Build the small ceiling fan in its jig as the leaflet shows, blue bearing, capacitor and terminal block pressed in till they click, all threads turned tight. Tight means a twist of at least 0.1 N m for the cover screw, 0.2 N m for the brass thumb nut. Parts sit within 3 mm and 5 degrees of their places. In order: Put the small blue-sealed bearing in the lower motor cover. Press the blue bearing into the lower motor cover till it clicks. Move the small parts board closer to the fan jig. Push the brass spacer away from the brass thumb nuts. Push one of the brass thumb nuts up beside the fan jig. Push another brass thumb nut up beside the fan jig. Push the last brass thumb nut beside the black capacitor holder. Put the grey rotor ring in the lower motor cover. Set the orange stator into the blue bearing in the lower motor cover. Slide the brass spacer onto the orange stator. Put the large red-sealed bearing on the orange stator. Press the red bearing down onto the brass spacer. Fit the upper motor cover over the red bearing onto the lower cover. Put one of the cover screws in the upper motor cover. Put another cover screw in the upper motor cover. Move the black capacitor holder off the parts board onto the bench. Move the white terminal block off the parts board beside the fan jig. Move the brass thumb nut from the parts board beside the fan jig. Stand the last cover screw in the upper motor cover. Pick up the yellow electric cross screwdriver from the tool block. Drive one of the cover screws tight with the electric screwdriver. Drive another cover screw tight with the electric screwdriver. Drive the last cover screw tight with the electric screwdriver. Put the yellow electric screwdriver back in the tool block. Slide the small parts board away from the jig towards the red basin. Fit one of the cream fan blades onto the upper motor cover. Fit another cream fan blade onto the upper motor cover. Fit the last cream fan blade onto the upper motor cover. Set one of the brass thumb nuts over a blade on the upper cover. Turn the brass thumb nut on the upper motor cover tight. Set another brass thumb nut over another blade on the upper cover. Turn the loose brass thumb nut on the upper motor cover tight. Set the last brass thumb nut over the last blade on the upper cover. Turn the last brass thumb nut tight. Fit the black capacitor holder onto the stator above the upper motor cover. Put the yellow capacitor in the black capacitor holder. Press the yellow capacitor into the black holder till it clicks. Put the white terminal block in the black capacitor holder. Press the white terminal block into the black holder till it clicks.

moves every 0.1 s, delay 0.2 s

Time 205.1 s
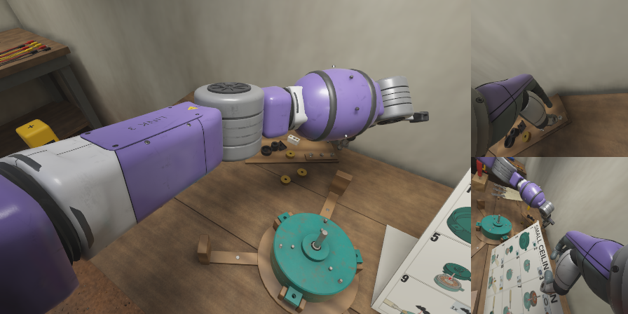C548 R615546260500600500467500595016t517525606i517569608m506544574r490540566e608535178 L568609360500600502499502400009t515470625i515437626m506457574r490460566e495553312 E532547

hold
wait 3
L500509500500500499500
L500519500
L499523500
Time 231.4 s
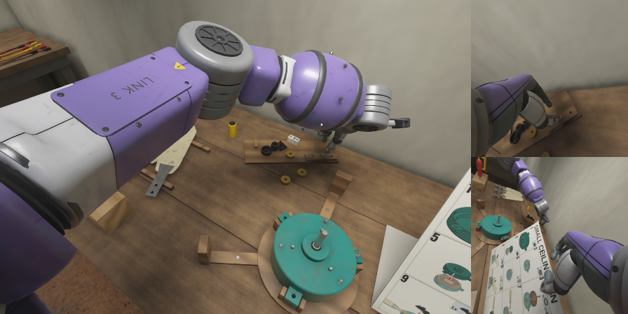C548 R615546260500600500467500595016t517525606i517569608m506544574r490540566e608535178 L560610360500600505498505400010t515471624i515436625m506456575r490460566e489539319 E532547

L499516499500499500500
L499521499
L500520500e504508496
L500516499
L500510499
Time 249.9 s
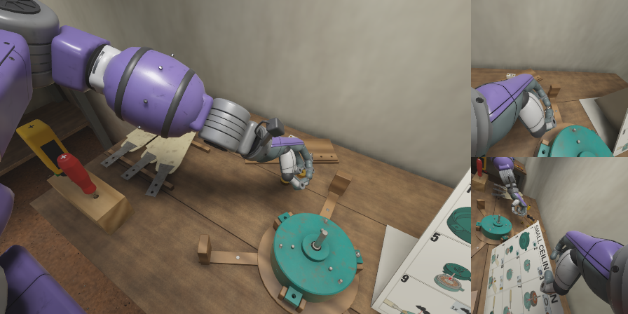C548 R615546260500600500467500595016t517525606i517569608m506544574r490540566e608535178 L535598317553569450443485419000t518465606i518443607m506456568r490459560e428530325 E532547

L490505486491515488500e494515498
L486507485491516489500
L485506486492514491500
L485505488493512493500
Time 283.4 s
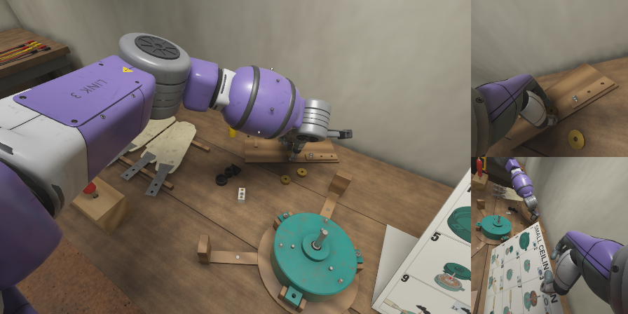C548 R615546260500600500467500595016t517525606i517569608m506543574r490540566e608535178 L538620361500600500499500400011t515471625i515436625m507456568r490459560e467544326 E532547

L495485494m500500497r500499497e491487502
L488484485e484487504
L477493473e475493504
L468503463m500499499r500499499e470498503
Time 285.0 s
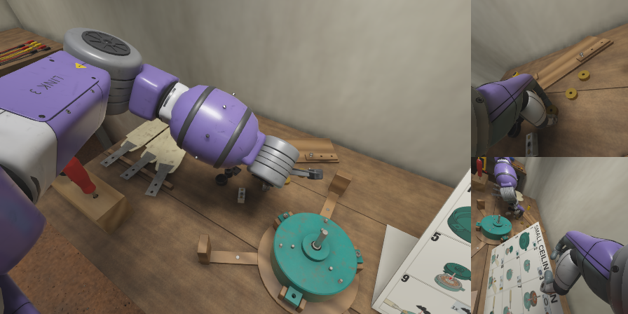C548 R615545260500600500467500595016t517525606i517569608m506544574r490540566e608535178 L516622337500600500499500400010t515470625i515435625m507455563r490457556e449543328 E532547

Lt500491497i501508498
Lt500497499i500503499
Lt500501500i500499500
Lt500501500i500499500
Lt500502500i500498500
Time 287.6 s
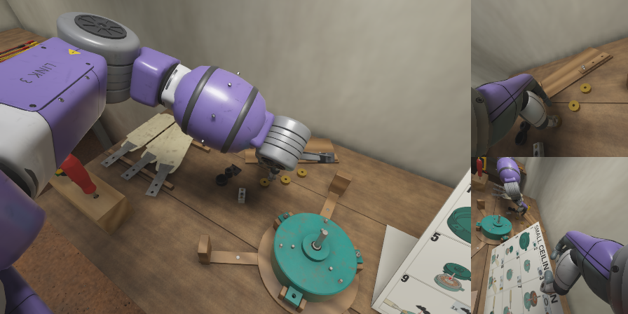C548 R615546260500600500467500595016t517525606i517569608m506544574r490540566e608535178 L521613340500600501499501400013t515473624i515433625m506457574r490460566e450538328 E532547

L541495527502500499500t500494499i500506499m500500498r500500498e537501496
L539496526t499500500i500501500m499500500r499500500e536502495
L538496525t500502500i500498500m500500501
L534496522502500500500r500500502
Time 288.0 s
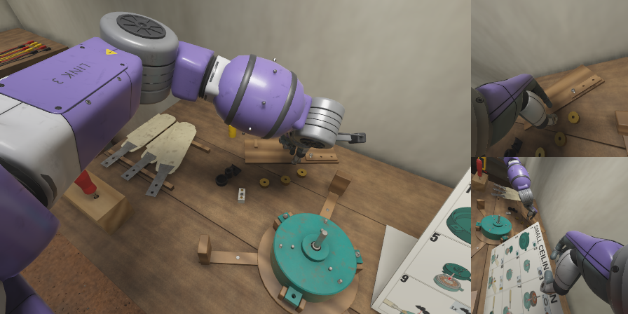C548 R615546260500600500467500595016t517525606i517569608m506544574r490540566e608535178 L538611351500600503499503400006t515468624i516438625m506456573r490460565e464538327 E532547

L527496518t500502501
L518499511i499499500
L509500506
hold
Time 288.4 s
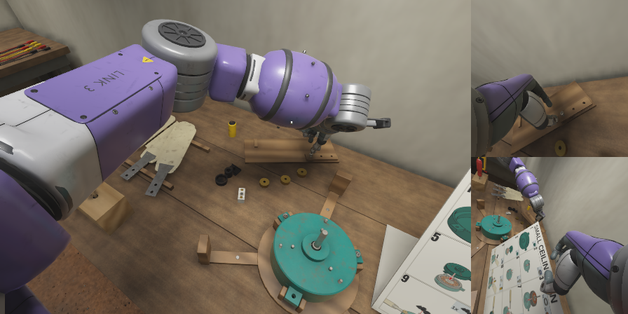C548 R615546260500600500468500595016t517525606i517569608m506543574r490540566e608535178 L551609359500600504499504400011t515471624i516435625m506456574r490460566e477539324 E532547

hold
hold
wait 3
L500508498
L500516497
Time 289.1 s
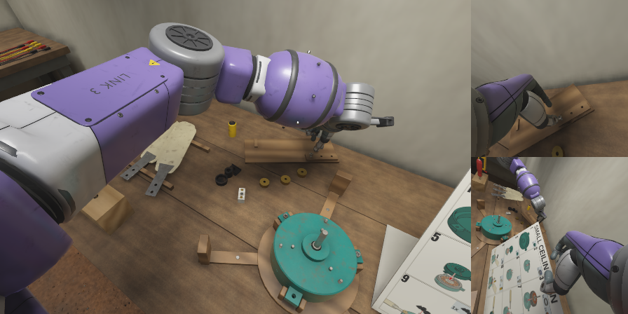C548 R615546260500600500467500595016t517525606i517569608m506544574r490540566e608535178 L552609360500600505499505400011t515471625i515435625m506456574r490460566e480540323 E532547

L500521497
L500519499e503507497
L500515500
L500510500
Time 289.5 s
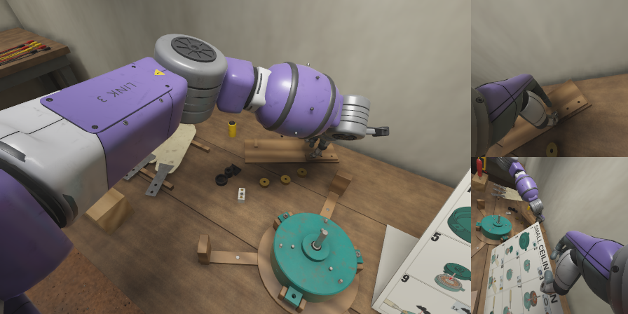C548 R615546260500600500468500595016t517525606i517569608m506544574r490540566e608535178 L552616359500600504499504400011t515471625i515435625m506456574r490460566e480543322 E532547

hold
hold
hold
hold
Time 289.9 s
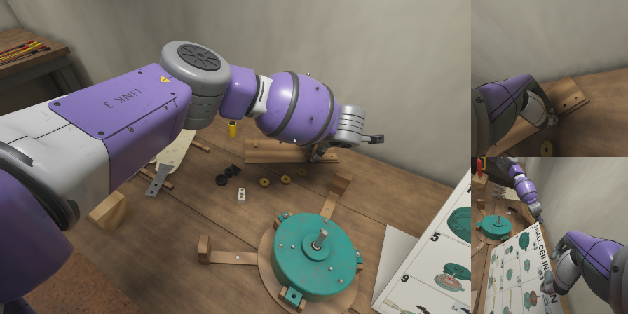C548 R615546260500600500467500595016t517525606i517569608m506544574r490540566e608535178 L552619359500600505499505400011t515471625i515435625m506456574r490460566e482545322 E532547

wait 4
L500501501t500496500i500501501
Lt500494500i500504501
Lt500494500
Lt500494500i501507500
Lt500494499i501508499
Lt500494499i501508499
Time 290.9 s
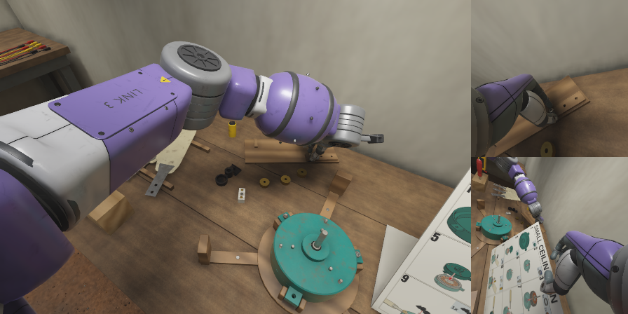C548 R615546260500600500467500595016t517525606i517569608m506544574r490540566e608535178 L552619359500600505499505400005t515467625i515438626m506456574r490460566e482545321 E532547

Lt500497499i500504499
Lt501492497i501507497m500500498r500500498
Lt501491497i501508497m500500497r500500497
Lt501490497m500500497
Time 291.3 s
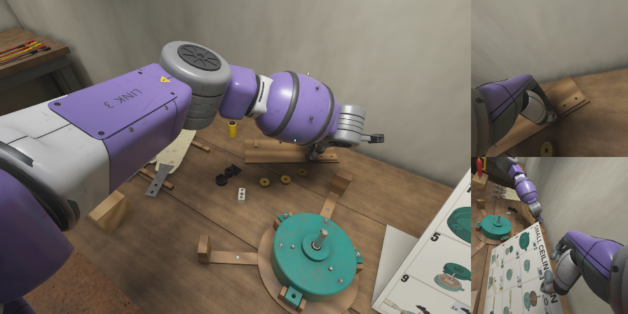C548 R615546260500600500467500595016t517525606i517569608m506544574r490540566e608535178 L552619359500600505499505400000t515465625i516442626m506456574r490460566e482545322 E532547

Lt501491498m500500497r500500497
Lm500500497r500500497
hold
Lm500500497r500500497
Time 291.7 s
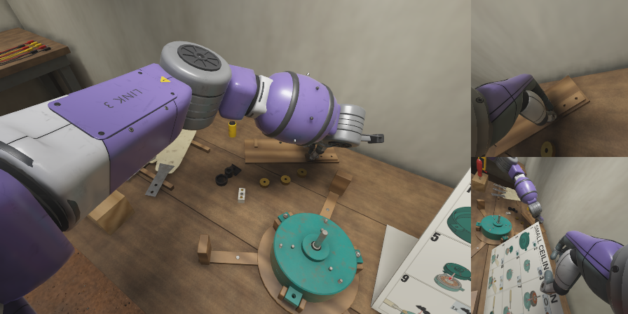C548 R615546260500600500467500595016t517525606i517569608m506543574r490540566e608535178 L552619359500600505499505400000t515464625i516443626m506456571r490460563e482545322 E532547

hold
Lm500500497r500499498
L500499500
L500498500
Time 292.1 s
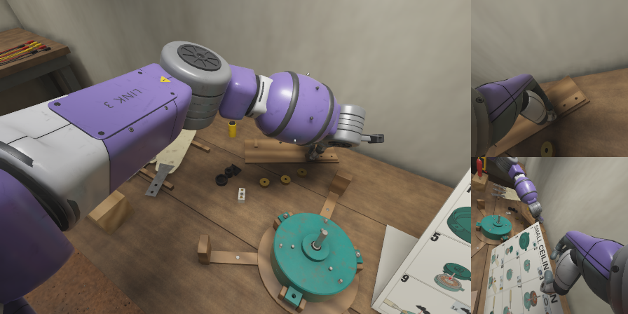C548 R615546260500600500467500595016t517525606i517569608m506544574r490540566e608535178 L552619359500600504499504400000t515464625i516443626m507456567r490460559e482545322 E532547

L500496500m500500498r500499499
L500495500
L500493500
L500493500
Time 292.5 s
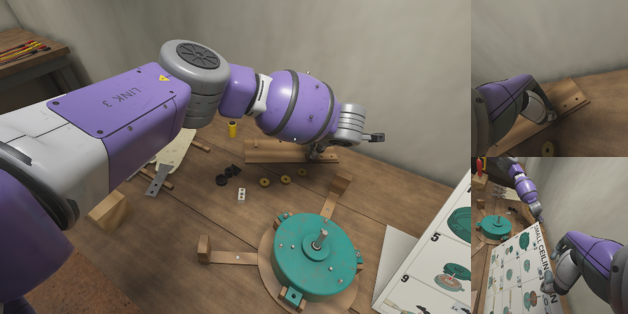C548 R615546260500600500467500595016t517525606i517569608m506544574r490540566e608535178 L552618359500600505499505400000t515464625i516443626m507456565r490458558e481545322 E532547

L501495500
hold
hold
L500500500
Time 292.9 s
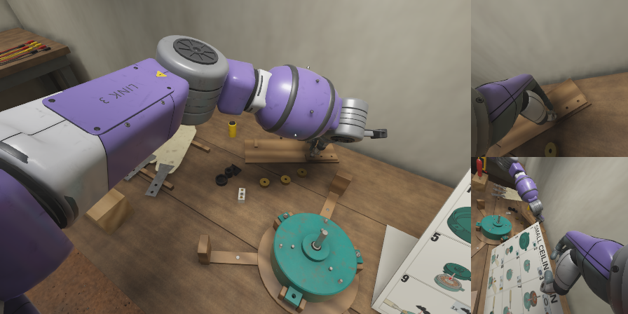C548 R615546260500600500467500595016t517525606i517569608m506544574r490540566e608535178 L552616359500600505499505400000t515464625i516443626m507456564r490458558e481543322 E532547

L500499500
L500492500t501493498i501507498m500500501
L500484500
L499474500i501506498r500500501
L499467500t501494498m500500501e494481504
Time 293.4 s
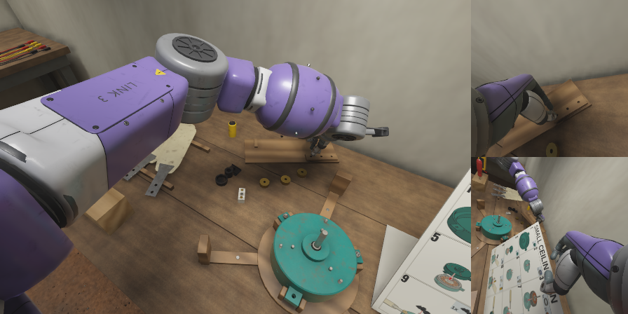C548 R615546260500600500467500595016t517525606i517569608m506544574r490540566e608535178 L552614359500600505499505400000t515464625i516443626m507456565r490458558e481543322 E532547

L500464500m500500502e494478503
L500465500r500500501e495479502
L500472500
L500480500
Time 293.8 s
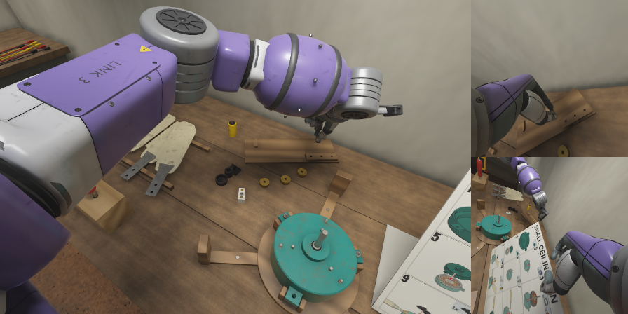C548 R615546260500600500467500595016t517525606i517569608m506544574r490540566e608535178 L552600359501600505499505400000t515464625i516443626m507456566r490458559e479536324 E532547

L500491500r500501501
Lm500500501
Li501505499
hold
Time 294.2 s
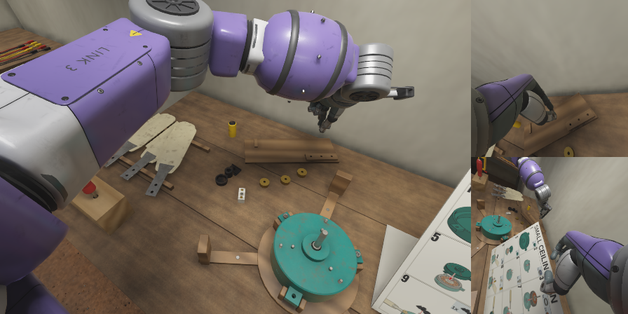C548 R615546260500600500467500595016t517525606i517569608m506544574r490540566e608535178 L552593359500600505499505400000t515464625i516443626m507456567r490459560e477531324 E532547

L500500500 B499500500
B493496500
B482490499
B468483499
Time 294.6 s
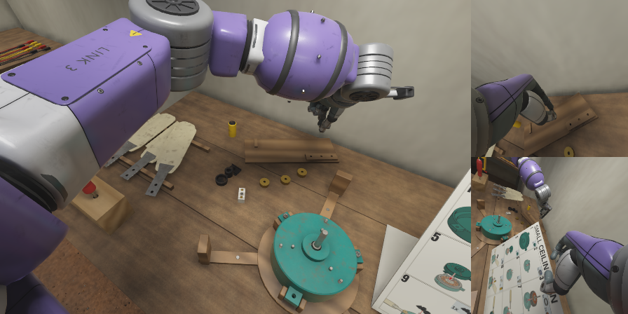C548 R615546260500600500467500595016t517525606i517569608m506544574r490540566e608535178 L552593359500600504499504400000t515463624i516442626m507456568r490459560e477531324 E532547

B457477498
B449472498
B446471497
B446471498
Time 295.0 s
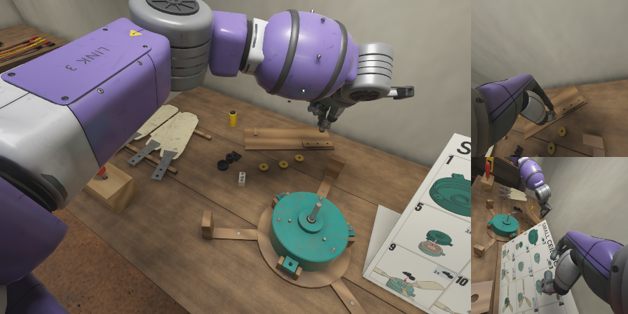C548 R615546260500600500467500595016t517525606i517569608m506544574r490540566e608535181 L552593359500600504499504400000t515463624i516442626m507456568r490459560e478531327 E532547

B452474498
B460478499
B473485499
B486493499
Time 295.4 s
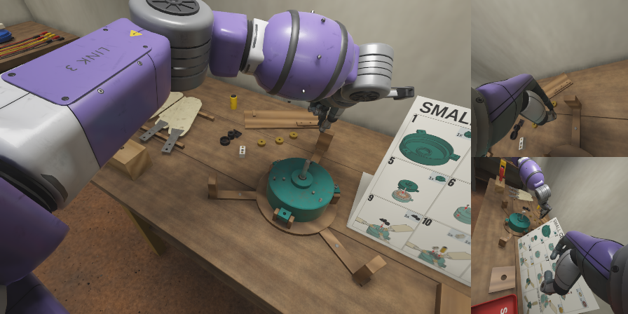C548 R615546260500600500468500595016t517525606i517569608m506544574r490540566e608535181 L552593359500600505499505400000t515463624i516442626m507456568r490459560e478531327 E532547

hold
hold
hold
hold
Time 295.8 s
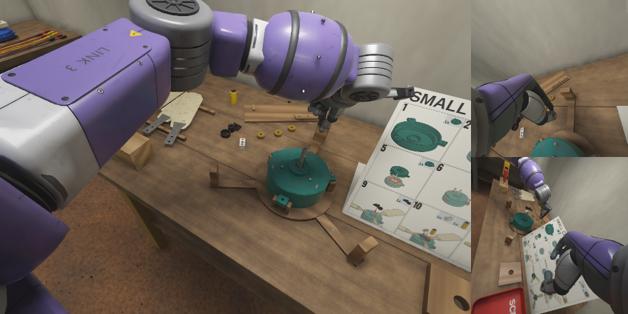C548 R615546260500600500468500595016t517525606i517569608m506544574r490540566e608535177 L552593359500600505499505400000t515463624i516442626m507456568r490459560e478531324 E532547

hold
hold
hold
L496500500500504500500
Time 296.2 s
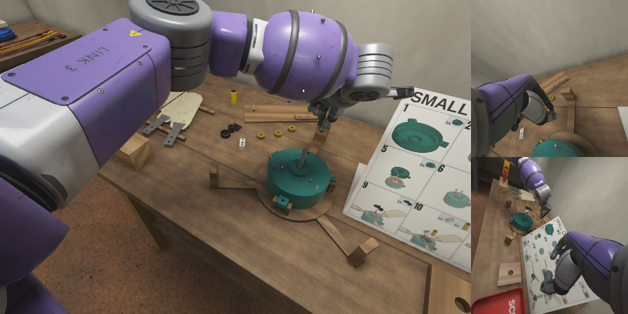C548 R615546260500600500467500595016t517525606i517569608m506544574r490540566e608535178 L552593359500600505499505400000t515463624i516442626m507456568r490459560e477531324 E532547

L491500499500508500500
L484500498500513500500
L480500498500516500500
L478500497500518500500
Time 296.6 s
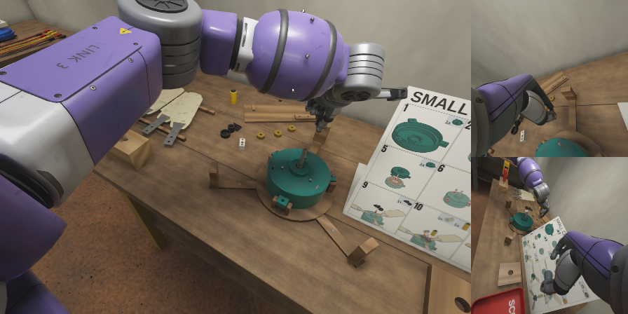C548 R615546260500600500467500595016t517525606i517569608m506544574r490540566e608535178 L549593359501600505492505400000t515463624i516442626m507456568r490459560e474531325 E532547

L478500497499519500500t502495499i501507498
L478500497499520500500e460495502
L477500498500520500500
L477500497500519500500
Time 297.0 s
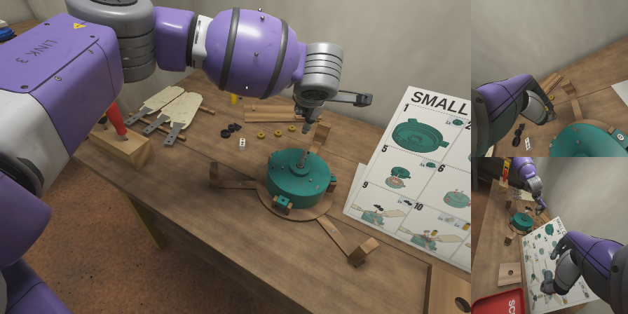C548 R615546260500600500467500595016t517525606i517569608m506544574r490540566e608535178 L540593358502600504466504406000t516464625i516442626m507456568r490459560e459530328 E532547

L477501497499519500500
L477500497499520500500
L478500497500520500500
L479501494500520500500
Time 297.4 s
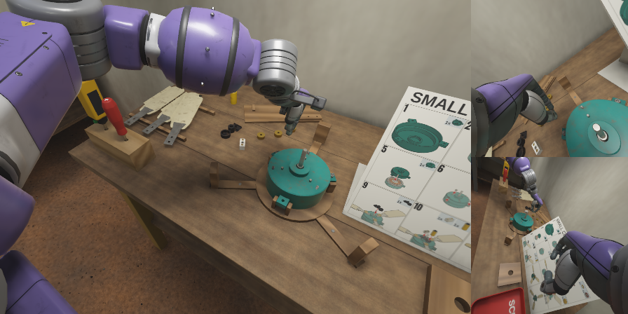C548 R615546260500600500467500595016t517525606i517569608m506544574r490540566e608535178 L531594357503600504441504419000t516464625i516443626m507456568r490459560e443529328 E532547

L482501491500520500500
L485501486499520500500t499494498i500505498e477497493
L487501483499520500500e483496494
L489501481500519500500
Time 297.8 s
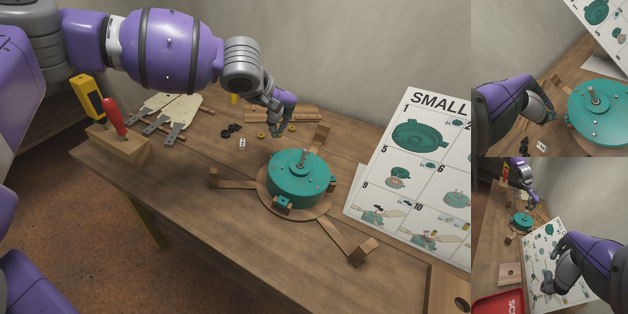C548 R615546260500600500467500595016t517525606i517569608m506544574r490540566e608535178 L523594354504600503420505440000t516464625i516443626m507456568r490459560e430530325 E532547

L490501480500519500500
L489502479500520501500
L489501480500520501500
L489501480499520500500
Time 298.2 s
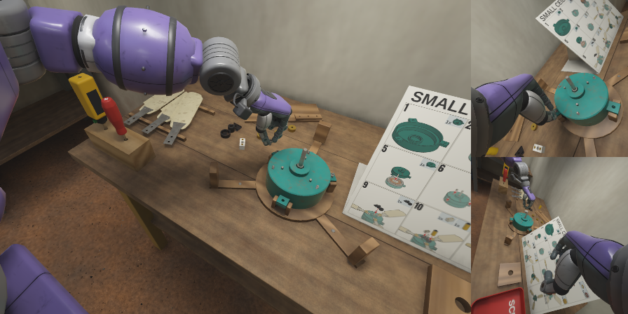C548 R615545260500600500467500595016t517525606i517569608m506544574r490540566e608535178 L518594346504600502407505464000t515464625i516443626m507456568r490459560e423528323 E532547

L490501479499520500500
L490502479500520500500
L491502480500520500500
L496502480500520501500
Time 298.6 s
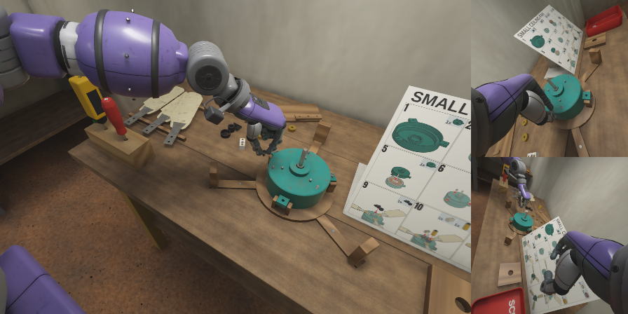C548 R615545260500600500467500595016t517525606i517569608m506544574r490540566e608535178 L513594337505600500400505492000t515464625i516443626m507456568r490459560e418530320 E532547

L502503480500520501500e508500504
L511505480500520501500
L517505479500520502500
L521506479500520502500
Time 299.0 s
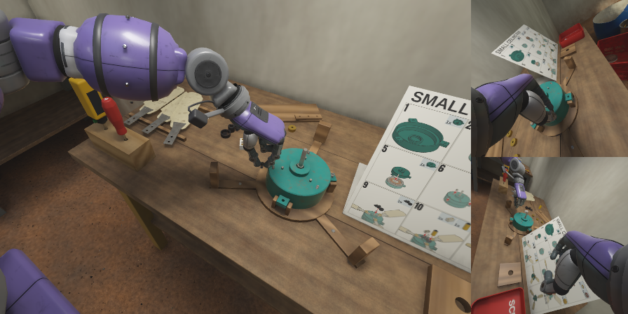C548 R615545260500600500468500595016t517525606i517569608m506544574r490540566e608535178 L512595329504600500402504520000t515464625i516443626m507456568r490459560e417531320 E532547

L522507479500519502500
L520512482501517502500t502494499
L516517486501513501500
L509520492500508500500e516507504
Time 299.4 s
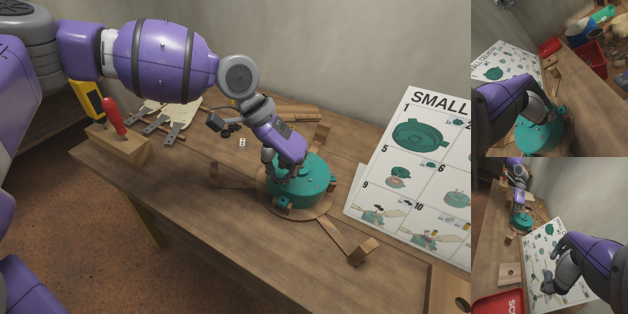C548 R615545260500600500468500595016t517525606i517569608m506544574r490540566e608535178 L521598320501600499412501547000t515464625i516443626m507456568r490459560e428532325 E532547

L503520497500503500500
L500513500
hold
hold
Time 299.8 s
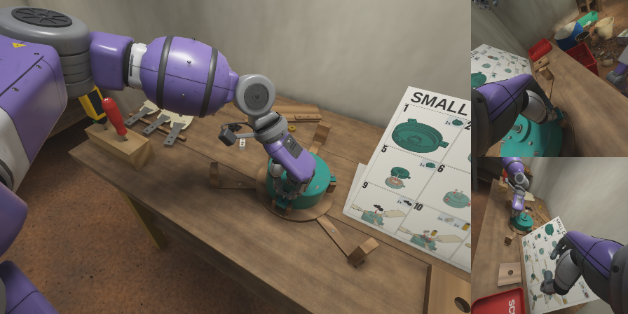C548 R615546260500600500467500595016t517525606i517569608m506544574r490540566e608535178 L524606317500600500417500555000t516464625i516443626m507456568r490459560e436535327 E532547

hold
hold
Lt499495498
hold
hold
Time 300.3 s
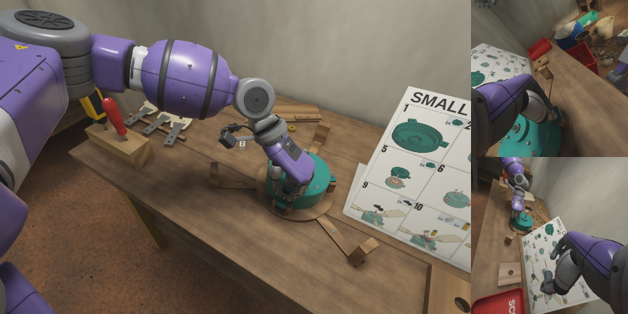C548 R615546260500600500467500595016t517525606i517569608m506544574r490540566e608535178 L524607317500600500416500555000t516464625i516443626m507456568r490459560e436536327 E532547

L499502500
L499504499
L499505499
L500504499
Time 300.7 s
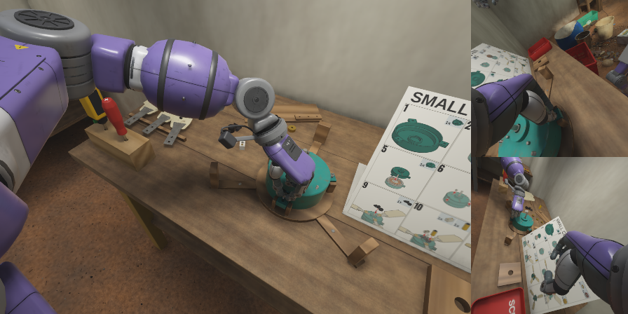C548 R615546260500600500468500595016t517525606i517569608m506544574r490540566e608535178 L524607317500600500416500555000t515463624i516443626m507456568r490459560e436536327 E532547

hold
L500501500t500501501i500499501m499501506r500501506
Lt500498501i500497501
hold
